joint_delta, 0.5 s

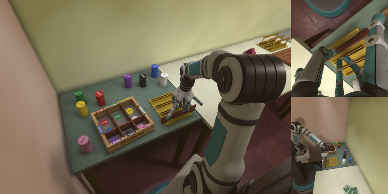R joints 43 8 121 0 50 -24, 373 -289 92, 0 0 -100, 95 -32 0, 22, tips 0 -19 147, 107 -35 134, 11 15 146, -11 15 147, -113 -37 129. Torso joints 520. Base. Camera 87 282 786, 49 -50 -71, -70 -71 1

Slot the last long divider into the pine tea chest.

R499530513500458501484t500509500i506498495m496494500r506492499l500500500 B500500500
